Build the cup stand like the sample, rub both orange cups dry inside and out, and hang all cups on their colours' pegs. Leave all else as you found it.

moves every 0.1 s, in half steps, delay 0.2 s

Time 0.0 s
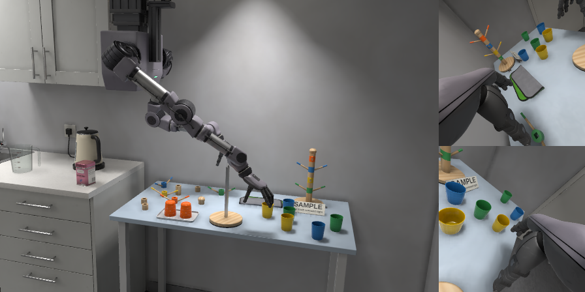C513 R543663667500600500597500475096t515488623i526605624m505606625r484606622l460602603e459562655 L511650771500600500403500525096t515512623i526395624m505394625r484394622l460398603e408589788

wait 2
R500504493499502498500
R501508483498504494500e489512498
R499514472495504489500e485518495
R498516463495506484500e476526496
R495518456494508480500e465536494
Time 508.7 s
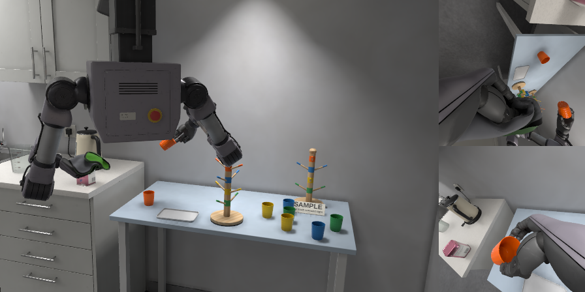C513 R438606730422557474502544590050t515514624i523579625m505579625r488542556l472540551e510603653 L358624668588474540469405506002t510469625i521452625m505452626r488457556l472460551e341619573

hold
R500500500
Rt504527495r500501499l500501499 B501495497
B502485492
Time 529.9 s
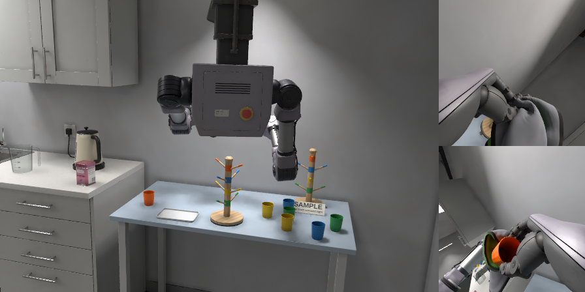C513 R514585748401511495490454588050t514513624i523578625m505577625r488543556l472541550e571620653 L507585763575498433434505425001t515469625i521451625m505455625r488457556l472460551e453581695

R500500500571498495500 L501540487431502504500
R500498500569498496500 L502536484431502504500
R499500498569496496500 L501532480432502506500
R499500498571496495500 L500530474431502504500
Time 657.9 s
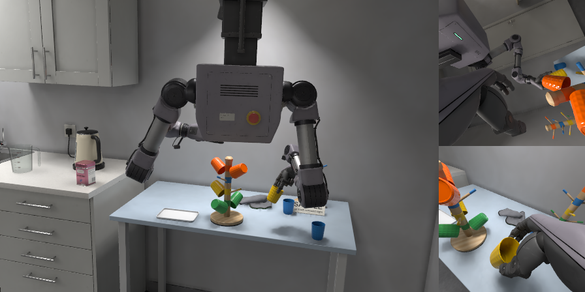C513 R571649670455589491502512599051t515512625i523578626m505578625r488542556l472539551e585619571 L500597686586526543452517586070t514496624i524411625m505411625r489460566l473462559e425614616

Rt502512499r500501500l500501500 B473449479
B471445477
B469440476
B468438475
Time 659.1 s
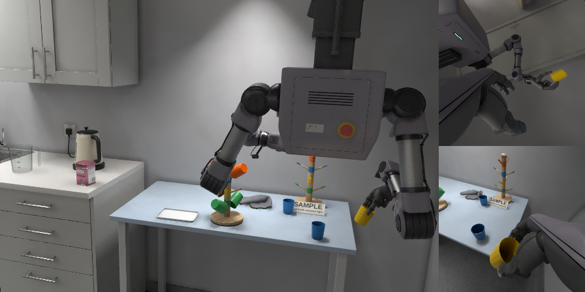C513 R655649611454589500522512597051t516512625i523578626m505578625r488543556l472540551e647619511 L588597641593526525470517594070t514496624i524411625m505411625r489460566l473462559e501614588

B477455482
B480461484
B483467487
B487475490
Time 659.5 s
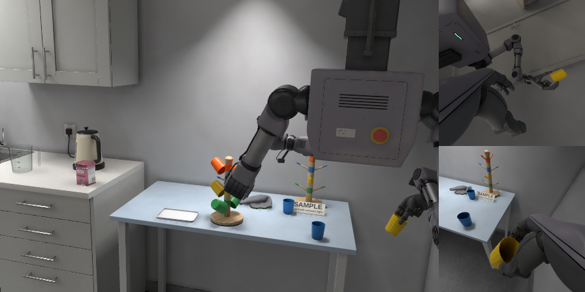C513 R675649592454589503528512595051t516512625i523578626m505578625r488543556l472540551e662619492 L610597626595526519476517596070t514496624i524411625m505411625r489460566l473462559e520614578

B491482493
B495490496
hold
Rt500512499
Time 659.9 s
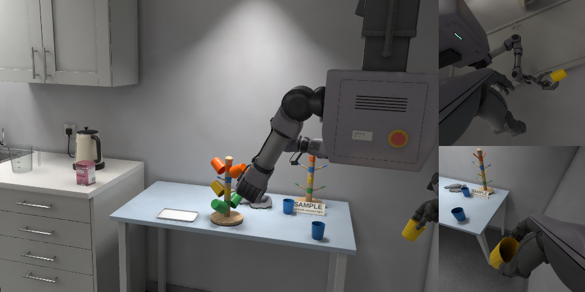C513 R683649583454589504530512595051t516512625i523578626m505578625r488543556l472540551e668619485 L619597619595526517478517596070t514496624i524411625m505411625r489460566l473462559e528614573

hold
hold
hold
R484506515500500514500 L498512501
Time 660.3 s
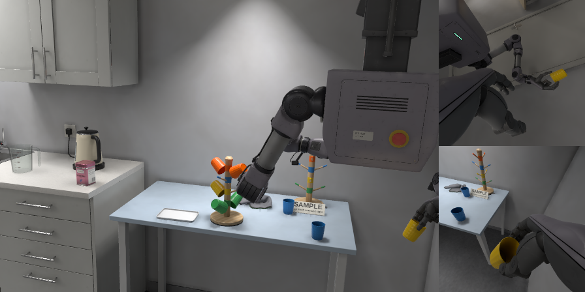C513 R683649584454589504530512595051t515512625i523578626m505578625r488543556l472540551e668619485 L619597619595526517478517596070t514496624i524411625m505411625r489460566l473462559e527614573

R465512535498498530500 L499526503
R451514549497498543500 L499538503
R442510557496498548500 L498542504
R435502561497496554500 L497548502
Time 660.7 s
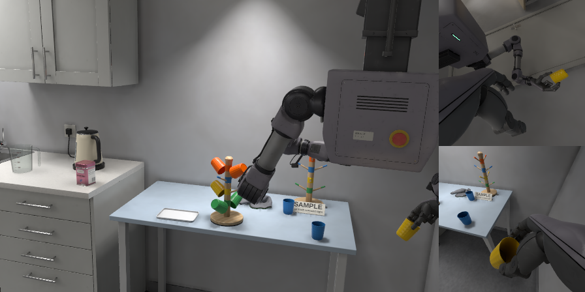C513 R676650590439579502526518595051t515512625i523578626m505578625r488543556l472540551e668621491 L619602620595526517478517596070t514496624i524411625m505411625r489460566l473462559e529615571

R434494567498494559500 L498550504501498502500
R437482568496494560500 L499544503
R437472565498494559500 L498536501
R439460564498492559500 L497526502
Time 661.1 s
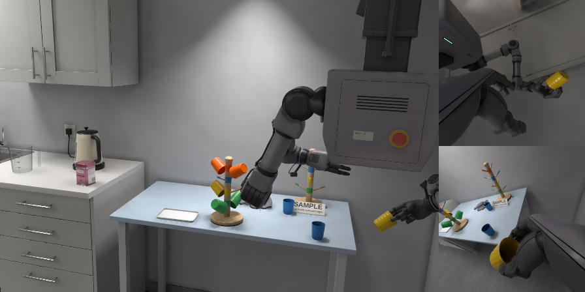C513 R661648603413549497513529595051t515512625i523578626m505578625r488543556l472540551e669623505 L619612620595526518477517596070t514496624i524411625m505411625r489460566l473462559e531617567

R445450562498490559500 L498516501
R452440562498488559500 L500508500
R457436559497488557500
R463438550497490550500
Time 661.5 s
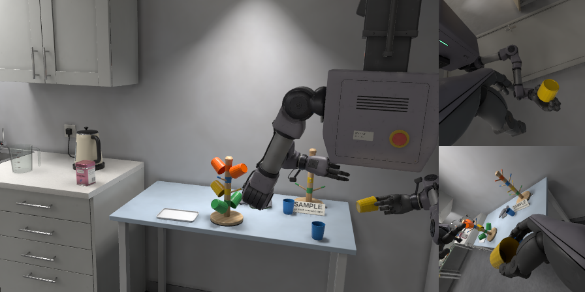C513 R649637615401509490493532594051t515512625i523578626m505578625r488543556l472540551e669623520 L618616621595526518477516596070t514496624i524411625m505411625r489460566l473462559e532618566

R472444542498492542500
R482458528499494532500
R490472518499496520500
R495486508499498510500
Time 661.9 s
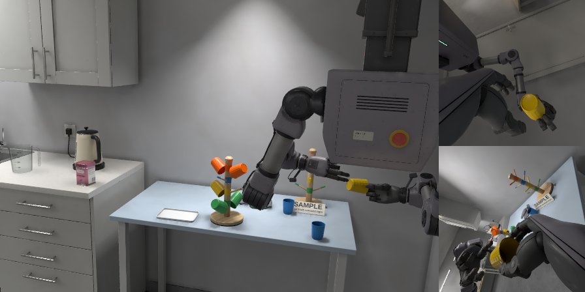C513 R643624624404478483477529593051t515512625i523578626m505578625r488543556l472540551e669622531 L618616620595526518477516596070t514496624i524411625m505411625r489460566l473462559e532618566

hold
R500500500
hold
hold
hold
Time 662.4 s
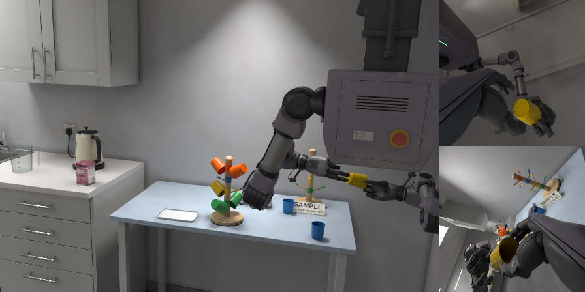C513 R643622625405474483475528593051t515512625i523578626m505578625r488543556l472540551e669622532 L618616620595526518477516596070t514496624i524411625m505411625r489460566l473462559e532618566

hold
R498500501 L499500503
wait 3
L514504500t501498500i500503500m500502500
L528506503t501495500i500505500m500505500
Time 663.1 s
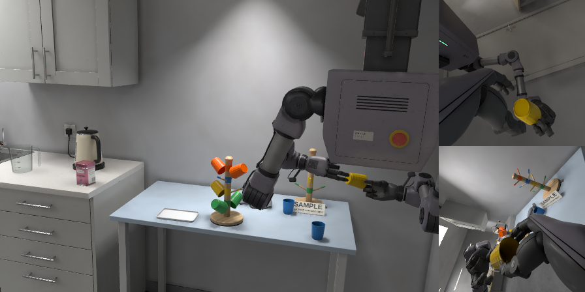C513 R642622625405474483475528593051t515512625i523578626m505578625r488543556l472540551e669622532 L618616621595526518477516596070t514496624i524411625m505411625r489460566l473462559e532618567

L539510505499498498500i500503500m500502500
L539510505t500499500i500502500
L528508503t499500500m500501500
L518504502t500495500i500504500m500503500
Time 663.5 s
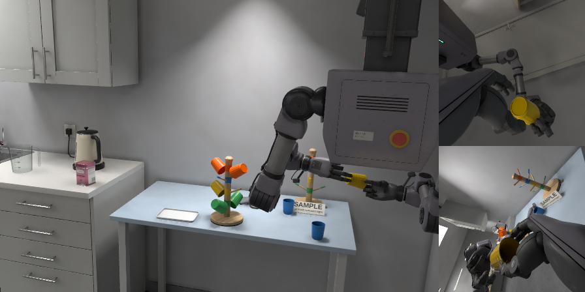C513 R642622625405474483475528593051t515512625i523578626m505578625r488543556l472540551e669622532 L624617622595526519477517596062t515492624i524415625m505414625r489460566l473462559e542621565

Lt500499500i500501500m500501500
Lt500496500i500502500m500502500
L500500500t500501500i500499500m500499500
Lt500501500m500500499
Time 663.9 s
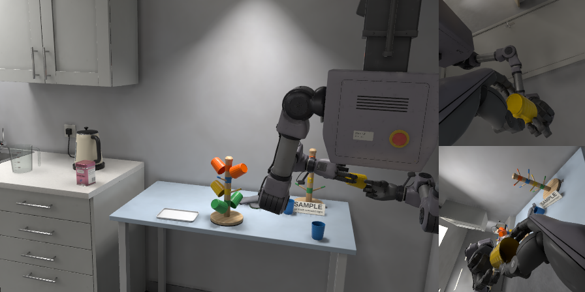C513 R642622625405474483475528593051t515512625i523578626m505578625r488543556l472540551e669622532 L627618622595526519476517596058t515489624i524417625m505416625r489460566l473462559e546621565

Lt500499500i500502500m500502500
Lt500495500i499505500m500505500
L503502501t500495500
L504502499t500496500i500505500m500505500
L504502499t500496500i500505500m500505500
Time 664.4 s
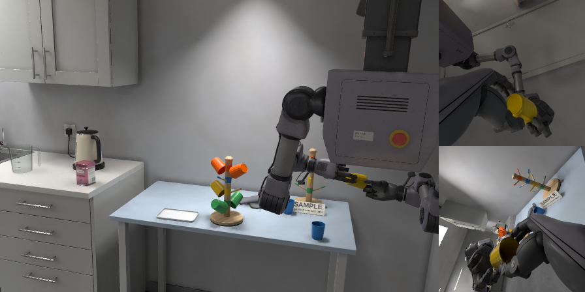C513 R642622625405474483475528593051t515512625i523578626m505578625r488543556l472540551e669622532 L627618622595526519476517596051t515486624i523420625m505420625r489460566l473462559e546621565

L503500501t500496500i500505500m500505500
Lt500496500i500505500m500505500
Lt500501500i500499500m500505500
L500500500t500497500i500501500m500501500
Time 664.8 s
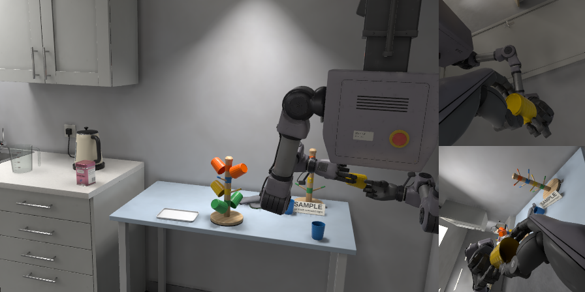C513 R642622625405474483475528593051t515512625i523578626m505578625r488543556l472540551e669622532 L628618622595526519476517596045t515484625i523424625m505425625r489460566l473462559e547621565

Lt501492499i500503500m500502499r500500498l500500499
Lt501486498i500506499m500504498r500500497l500500497
Lt501486498i499507499m500506498
Lt501486498i499508499m500507499r500500497
Lm500507499r500500497l500500498
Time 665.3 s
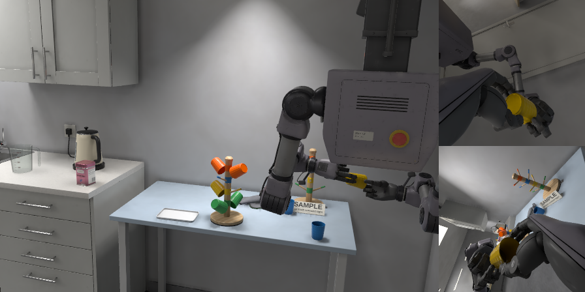C513 R642622625405474483475528593051t515512625i523578626m505578625r488543556l472540551e669622532 L628618622595526519476517596043t515483624i523424625m505425625r489460564l473462557e547621565

Ll500500498
Lr500500497l500500498
Rt501509499i500495499m500495499 Ll500499498
Rt500503500i500498500m500498500
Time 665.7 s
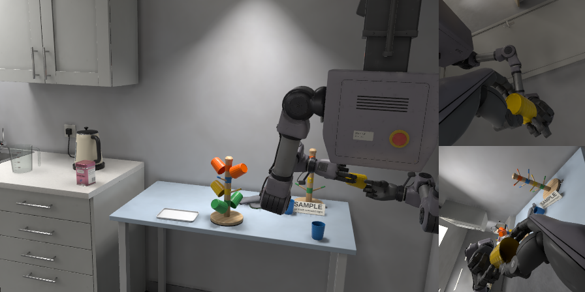C513 R642622625405474483475528593051t515512625i523578626m505578625r488543556l472540551e669622532 L628618622595526519476517596042t515483625i523425625m505426625r489460561l473462555e547621565

Rt500499500i500501500m500501500 Lr500499498l500499498
hold
Rt500499500i500501500m500501500
Rt500499500i500501500m500501500 Lr500499498l500499499
Rt500497500i500503500m500503500
Rt500494500i501508500m500508500r500499503l500499502
Rt500492500i501510500m500510500r500499505l500499504
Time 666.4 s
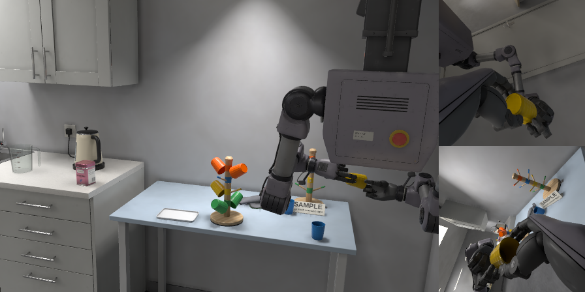C513 R642622625405474483475528593056t515509625i523580626m505581626r488543556l472540551e669622532 L628618622595526519476517596042t515483625i523425626m505426625r488458556l472460552e547621565

Rt500495500r500499505l500499504
Rt500498500r500499505l500499505
Rr500499505l500499504
Rt500501500r500499504l500499504 L497500499
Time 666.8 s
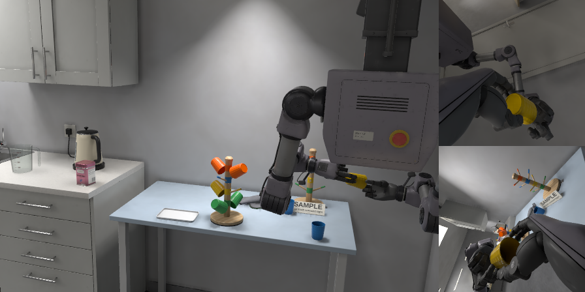C513 R642622625405474483475528593072t515503625i524590626m505590626r488542561l473539555e669622532 L628618622595526519476517596042t515483625i523425626m505426625r488458556l472460551e547621565

R506502501r500499503 L490500499501498502500
R514504503 L477504498499496506500
R522504505 L461514502496490512500
R525506505 L449524507491482520500
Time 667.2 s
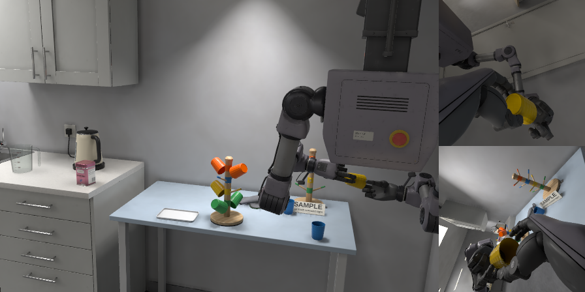C513 R644623625405474482475528593072t515504625i524590626m505590626r489540566l473538559e670621533 L626619622594527520475517595042t515483625i523425626m505426625r488458556l472460551e544621565

R522506505 L438536514488472529500
R521506503 L429546520488464536500
R516506502 L425552527487460539500
R508504502 L427550535490456540500
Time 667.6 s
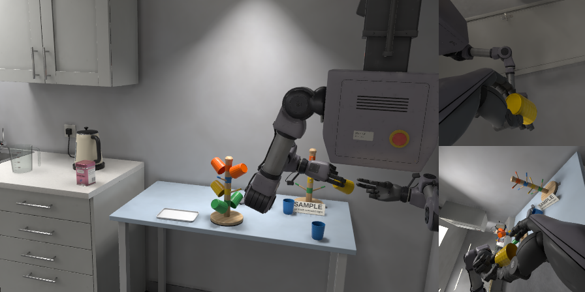C513 R648624626405474483475528593071t515504625i524590626m505590626r489540566l473538559e675621534 L613627625582547534454517587042t515483625i523425626m505426625r488458556l472460551e529618561

R506502501 L426546548493452538500
R503500501 L428540554496450538500
L431536562499450534500
L431530566502446532500
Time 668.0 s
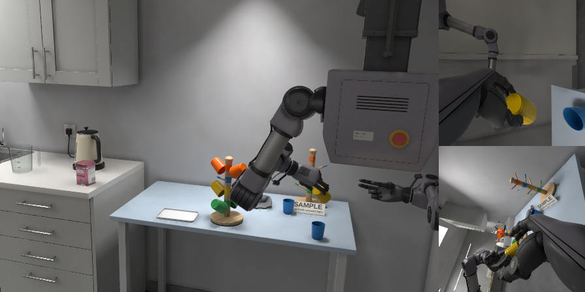C513 R650624627405474483475528593071t515504625i524590626m505590626r489540566l473538559e676620534 L596637635552568552426505567042t515483625i523425626m505426625r488458556l472460551e521614556

L429528567502444532500
L433524565502444529500
L433520562504444528500
L430518557506444527500
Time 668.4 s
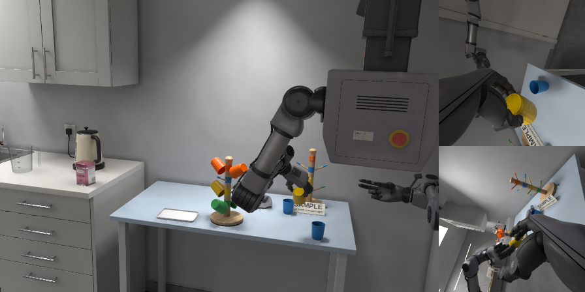C513 R650624627405474483475528593071t515504625i524590626m505590626r489540566l473538559e676620534 L581643649513575565407486534042t515483625i523425626m505426625r488458556l472460551e525617555

L425514549507442526500
L422512541509442525500
L416506536514442525500
L411502532515446523500
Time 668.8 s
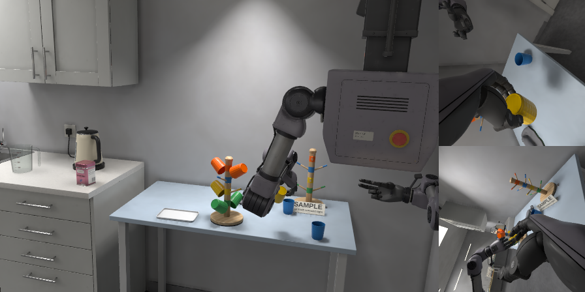C513 R650624627405474483475528593071t515504625i524590626m505590626r489540566l473538559e676620534 L563646660473571565405469495042t515483625i523425626m505426625r488458556l472460551e533620554

L413496523519454521500
L423494517519464519500
L442494509514476515500
L463496505509486511500
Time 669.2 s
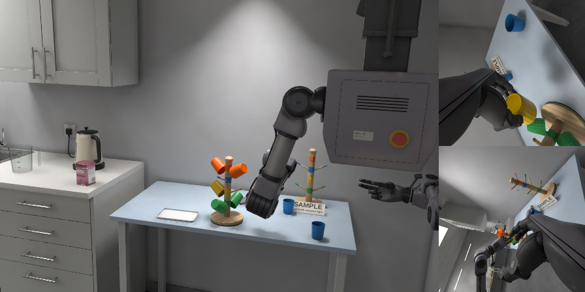C513 R650624627405474483475528593071t515504625i524590626m505590626r489540566l473538559e676620534 L544645665443557559418459461042t515483625i523425626m505426625r488458556l472460551e533620553

L479498504506492506500
hold
hold
L500500500
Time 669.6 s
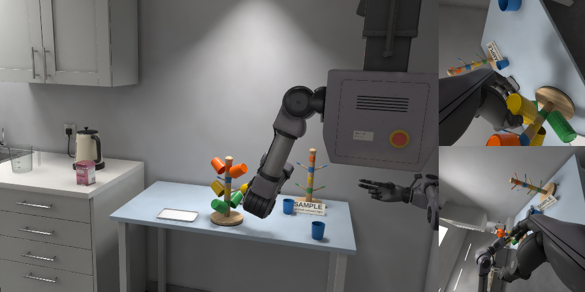C513 R650624627405474483475528593071t515504625i524590626m505590626r489540566l473538559e676620534 L539644665437552557423457453042t515483625i523425626m505426625r488458556l472460551e532619552

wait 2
L493506507503502501500
L487512516503504501500
L476518522503504501500
L473520527
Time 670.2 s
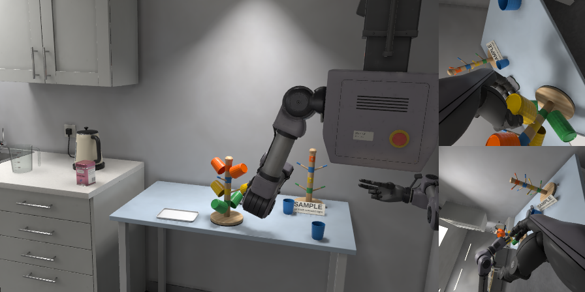C513 R650624627405474483475528593071t515504625i524590626m505590626r489540566l473538559e676620534 L538645666437551558422458454042t515483625i523425626m505426625r488458556l472460551e530619553

L468526528502502499500
L467526531
L470526527
L475522524
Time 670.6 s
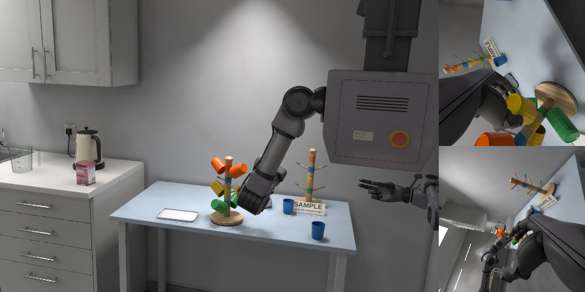C513 R650624627405474483475528593071t515504625i524590626m505590626r489540566l473538559e676620534 L532650672438551560421458455042t515483625i523425626m505426625r488458556l472460551e525617557

L480520518
L484516513
L491512508
L496506505
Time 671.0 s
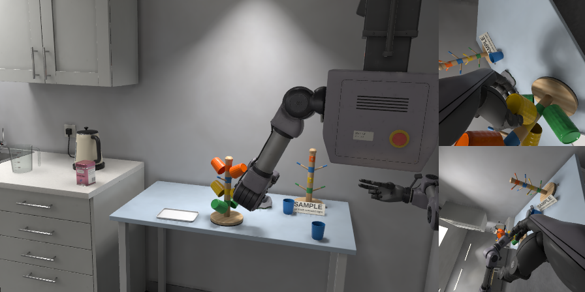C513 R650624627405474483475528593071t515504625i524590626m505590626r489540566l473538559e676620534 L527654677438551560421458455042t515483625i523425626m505426625r488458556l472460551e524616560

hold
L500500500
L500500500
hold
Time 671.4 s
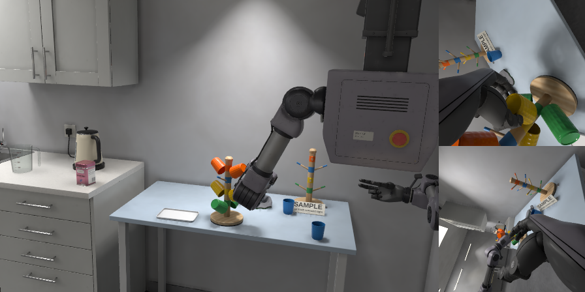C513 R650624627405474483475528593071t515504625i524590626m505590626r489540566l473538559e676620534 L526655678438551560421458455042t515483625i523425626m505426625r488458556l472460551e524616561

Lt501490498i500505499m500505498r500499500
Lt500497500i500502500m500502500r500499500
Lt500501500i500499500m500499500r500501500
Lr500501500
Li500499500m500499500
Lt500501500i500499500m500499500
Lt500503500i500497500m500497500
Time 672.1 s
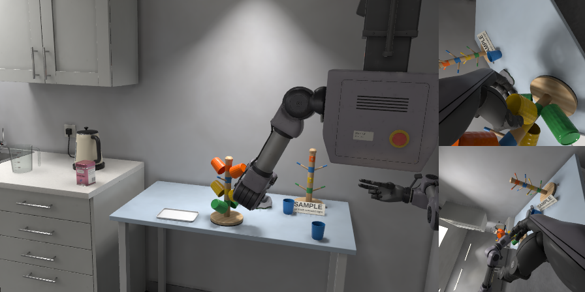C513 R650624627405474483475528593071t515504625i524590626m505590626r489540566l473538559e676620534 L526655678438551560421458455046t515485625i523423626m505424626r488458556l472460551e524616561

Lt500507500i501493500m500493500r500501503l500501502
Lt500509500i501491500m500490500r500501505l500501504
Lt500510500i501490500m500489500r500500507l500501504
Lt500508500i501492500m500491500r500501506l500501505
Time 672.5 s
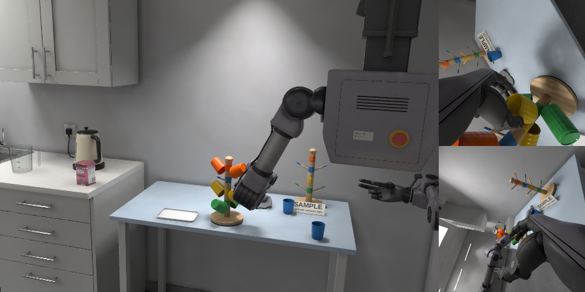C513 R650624627405474483475528593071t515504625i524590626m505590626r489540566l473538559e676620534 L526655678438551560421458455054t515489625i524419626m505420626r488459557l472461552e524616561

Lr500501505l500501504
hold
Lr500500502l500501502
L502498499
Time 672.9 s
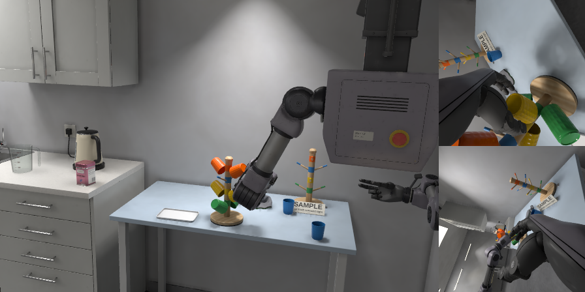C513 R650624627405474483475528593071t515504625i524590626m505590626r489540566l473538559e676620534 L526655678438551560421458455074t515498625i524409626m505409626r489460565l473462558e524616561

R503498505501504502500 L511492488
R508496509505512504500 L525486479499498498500
R514494510506518506500 L542486470497496492500
R519492511506522506500 L555490467493492485500
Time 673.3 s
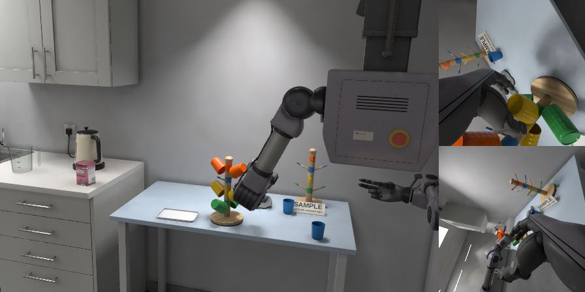C513 R650624628405473486478527594071t515504625i524590626m505590626r489540566l473538559e676621534 L528654675438551560421459454074t515498625i525409626m505409626r489460566l473463559e525616559

R526486514507524507500 L569500470488486474500
R530484514507526507500 L581508474484482465500
R535486510507526507500 L588516478480478458500
R537490505507526507500 L592522481477476453500
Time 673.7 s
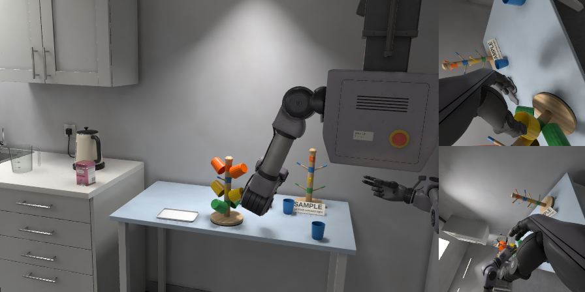C513 R655621631405469500493521598071t515504625i524590626m505590626r489540566l473538559e677621529 L542654669443565550419469450074t515498625i525409626m505409626r489460566l473463559e534620556

R536496500505526508500 L594524484474476453500
R535502499504526507500 L593522485473478451500
R530510495503524505500 L594522487470480450500
R524514494503522505500 L593522485468480451500
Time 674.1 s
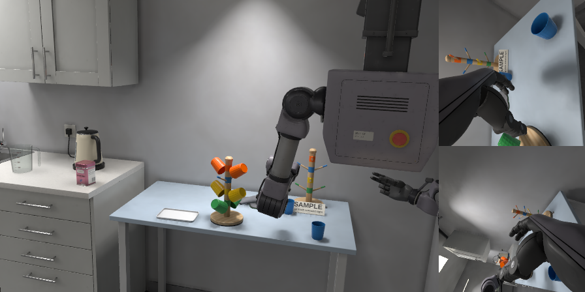C513 R663620632408464516510517598071t515504625i524590626m505590626r489540566l473538559e680622523 L563660664463588529421486440074t515498625i525409626m505409626r489460566l473463559e546622560

R516514495501514504500 L592520483468482454500
R509512496499508503500 L590518477468482454500
R506506498500504500500 L591520472465482454500
L591520467464484456500
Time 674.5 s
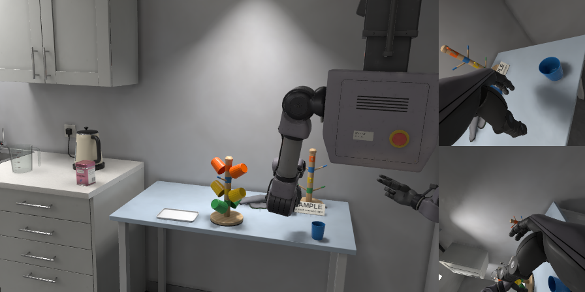C513 R667623632411462526521516596071t515504625i524590626m505590626r489540566l473538559e680622519 L583664659493600504427497432074t515498625i525409626m505409626r489460566l473463559e554622564

R500500500 L581518467468486461500
L570514469472488468500
L549510476480492477500
L531506482487494484500
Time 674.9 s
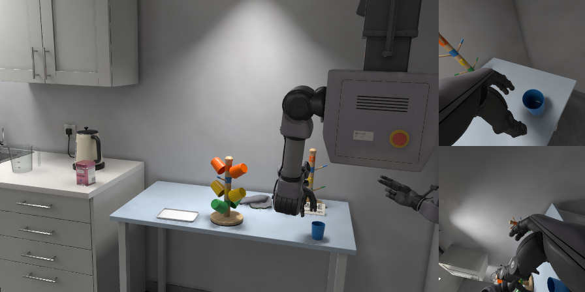C513 R667623631411462526522516596071t515504625i524590626m505590626r489540566l473538559e681622518 L601668652521596481435500424074t515498625i525409626m505409626r489460566l473463559e559622565

L513504491495496492500
L505502497
L500502500499500498500
L500500500
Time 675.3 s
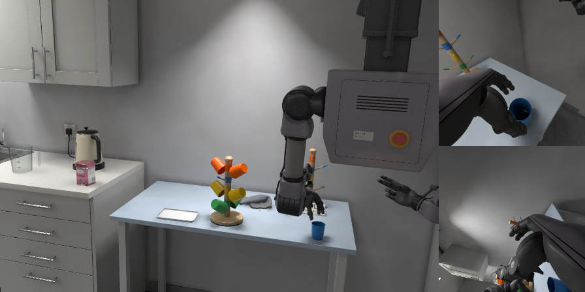C513 R667623631411462526522516596071t515504625i524590626m505590626r489540566l473538559e680622518 L606669649529593477437500422074t515498625i525409626m505409626r489460566l473463559e560622564

hold
hold
L504518499i500501500m500501500
L508536502t500496500i500503500m500502500
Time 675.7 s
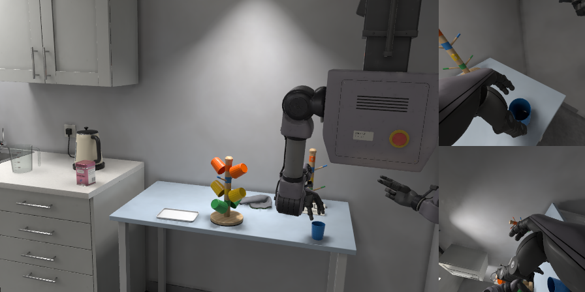C513 R667623631411462526522516596071t515504625i524590626m505590626r489540566l473538559e680622518 L606669649529593476437500423074t515498625i525409626m505409626r489460566l473463559e560622564

L512548500i500501500
L511546498t501500500
L509536496t500499500i500501500
L505524497t500496500i500502500m500502499
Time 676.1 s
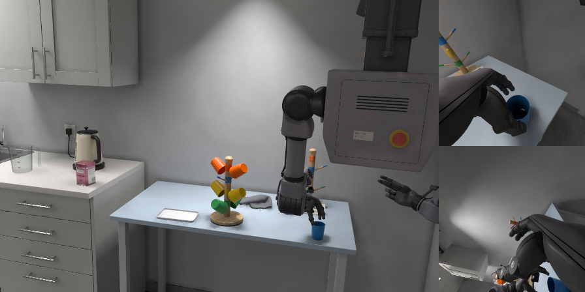C513 R667623631411462526522516596071t515504625i524590626m505590626r489540566l473538559e680622518 L608677649529593476437500423069t515495625i524411626m505411626r489460566l473463559e562622565

Lt500500499i500500499m500501500
Lt500499500i500501500m500501500
Lt500501500i500499500m500499500
hold
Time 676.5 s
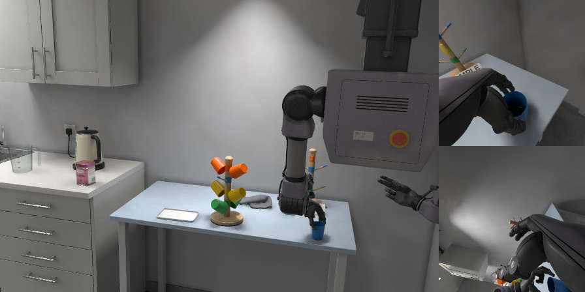C513 R667623631411462526522516596071t515504625i524590626m505590626r489540566l473538559e680622518 L609680649529593476437500423068t515494624i524411626m505412625r489460566l473463559e563622565

Lt500498500i500502500m500502500
L500502500t500495500i500505500m500505500
L500504500
L502504499t500495500i500505500m500505500
L502504499t500496500i500505500m500505500
L500502500t500496500i500505500m500505500
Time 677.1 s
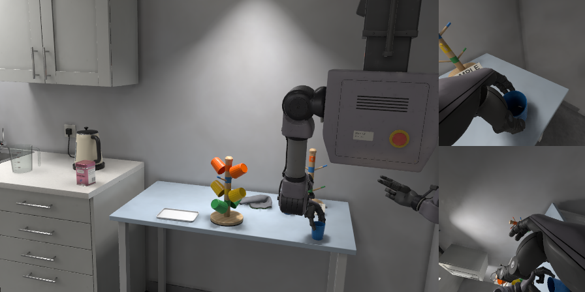C513 R667623631411462526522516596071t515504625i524590626m505590626r489540566l473538559e680622518 L609681649529593476437500423058t515490624i524416625m505417625r489460566l473463559e563622565

Lt500496500i500505500m500505500
Lt500501500i500505500m500501500
Lt500497500i500501500m500501500
Lt501492499i500502499m500503499r500500498l500499498
Lt501486499i500503500m500505499r500500497l500500497
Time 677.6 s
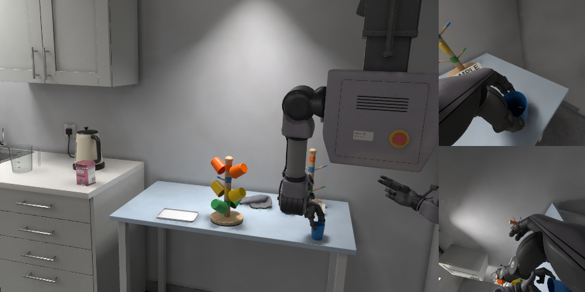C513 R667623631411462526522516596071t515504625i524590626m505590626r489540566l473538559e681622518 L609681649529593476437500423053t515489625i523421626m505421626r489460566l473463559e563622565

Lt501488499
Lt500488499i500507500m500507499r500500497l500500498
Lr500500497l500500498
Ll500500498
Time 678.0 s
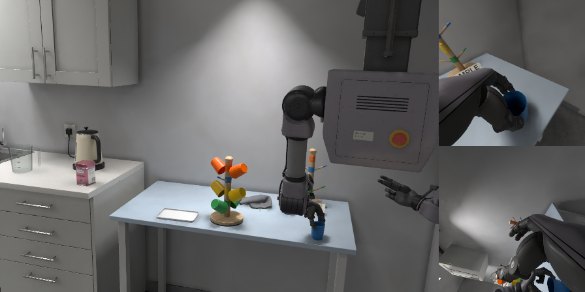C513 R667623631411462526522516596071t515504625i524590626m505590626r489540566l473538559e681622518 L609681649529593476437500423051t515486624i523420626m505421625r489460563l473463557e563622565

Lt501488499r500500497l500500498
Rm500499500 L500496500
R494498502t500501500i500501500 L502472499r500499497l500499498
R491494504t500506500i500498500m500497500r500500498l500500499 L504442499499500496500
